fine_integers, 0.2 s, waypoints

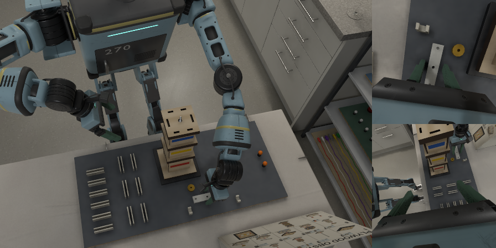R 394 -149 346, 8 56 -82, 99 -12 1, 110. L 626 112 30, -3 -26 -97, -99 13 -1, 44. Base. Camera 984 -207 1250, -47 25 -84, 38 92 7
39381,-14885,34560,-20009,-17806,-6352,10970,62563,11176,3039,19323,-22141,2617,4370,0,0,0

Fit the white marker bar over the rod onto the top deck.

39405,-14892,34536,-19927,-17775,-6276,10970,62563,11166,3043,19331,-22143,2612,0,5,-20,0
